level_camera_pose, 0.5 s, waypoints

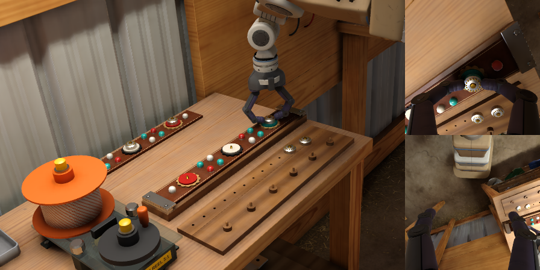R 466 413 1165, 0 100 0, -93 0 -38, 126, tips 0 -74 146, 0 74 147. L 93 681 1238, 0 100 0, 97 0 25, 24, tips 0 22 130, 0 -19 130. Base. Camera 717, -6 49 87, 99 11 0
R617603541500600500407500462126t500500500i500500500 L523670560500600500597500525024t500500500i500500500 B500500500

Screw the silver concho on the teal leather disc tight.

L523670560500600500600500503029t500503500i500496500
